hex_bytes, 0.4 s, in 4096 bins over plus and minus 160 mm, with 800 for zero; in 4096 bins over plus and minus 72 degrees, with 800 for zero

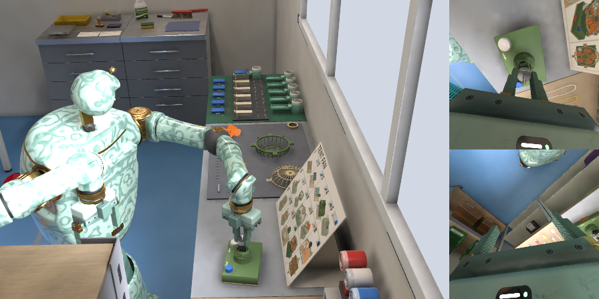R -354 836 1007, 0 100 0, 52 0 86, 110. L 20 1000 1166, 1 100 1, 80 0 -60, 25. Base. Camera 1113, -2 50 86, 100 3 0

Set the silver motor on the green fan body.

8008008008008008000007F580C8A77F7813809FFF800800800
